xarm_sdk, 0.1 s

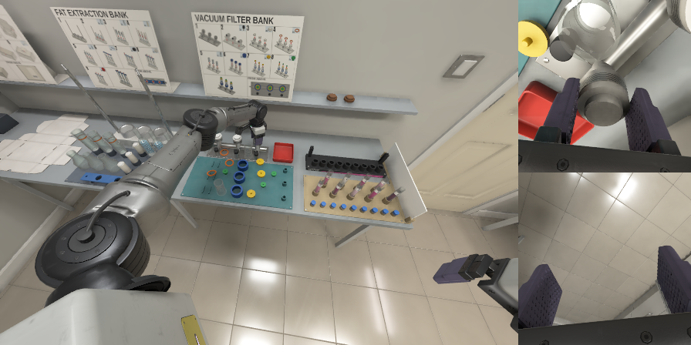R 464 -138 1199, 0 0 -100, 0 -100 0, 94. L 574 622 879, -1 0 -100, 22 97 0, 47. Head 55 54. Camera 201 60 1516, 33 48 -81, 82 -57 0
right.set_servo_cartesian([464.2, -137.6, 1199.2, 180.0, 0.0, 0.0])
right.set_gripper_position(850)
left.set_servo_cartesian([573.9, 621.5, 879.0, 179.9, -0.4, 167.1])
left.set_gripper_position(423)
head.move(55.4, 54.4)

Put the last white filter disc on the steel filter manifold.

right.set_servo_cartesian([464.2, -137.6, 1199.4, 180.0, 0.0, 0.0])
left.set_servo_cartesian([573.9, 621.5, 878.0, 179.7, -0.5, 167.0])
left.set_gripper_position(541)
